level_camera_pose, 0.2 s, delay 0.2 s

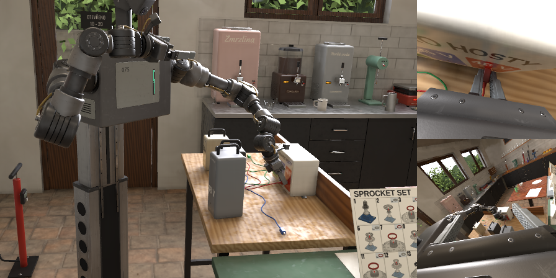R -88 94 1339, 68 7 73, 69 28 -67, 110. L 367 699 1828, 50 86 9, 16 1 -99, 15. Base. Camera 757, 1 27 96, 100 -4 0
R478523585568507573569528433110 L592675707550586509516501401015 B500500500

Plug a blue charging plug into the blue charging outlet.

R477523585568507573569528433110 L592675707550586509516501401030
